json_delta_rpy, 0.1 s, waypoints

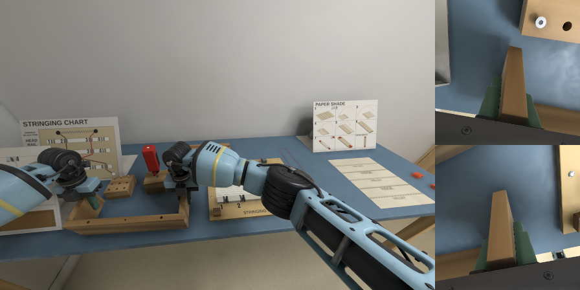R 499 77 58, -8 0 -100, -3 -100 0, 18. L 513 419 58, -8 0 -100, -4 -100 0, 18. Base. Camera 158 -10 547, 82 -8 -57, -10 -99 0

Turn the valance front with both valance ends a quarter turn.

{"right": {"position": {"x": 9.1, "y": 0.0, "z": -13.7}, "rotation": {"roll": -0.1, "pitch": -5.0, "yaw": 0.1}, "grip": 0.14}, "left": {"position": {"x": 9.5, "y": -0.2, "z": -14.9}, "rotation": {"roll": 0.1, "pitch": -4.8, "yaw": 0.0}, "grip": 0.14}, "base": {"forward": 0.5, "left": -0.4, "turn_left": 0.0}}
